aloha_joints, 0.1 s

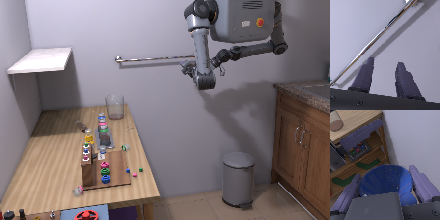R joints 23 44 -68 121 -9 -42 49, 402 -19 228, 54 54 -64, 71 -70 0, 88. L joints -22 6 -28 113 14 -1 120, 465 61 292, 97 -24 -2, -16 -55 -82, 41. Torso joints 657. Base. Camera -1417 1232 717, 84 -45 -31, -48 -87 -3
[-0.385, 0.102, -0.482, 1.971, 0.237, -0.012, 2.086, 0.44, 0.397, 0.771, -1.193, 2.116, -0.158, -0.735, 0.858, 0.94, 0.657, 0.000, 0.000, 0.000]

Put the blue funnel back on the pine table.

[-0.387, 0.104, -0.481, 1.973, 0.237, -0.012, 2.087, 0.44, 0.397, 0.769, -1.193, 2.115, -0.158, -0.737, 0.858, 0.92, 0.657, 0.021, 0.046, 0.071]
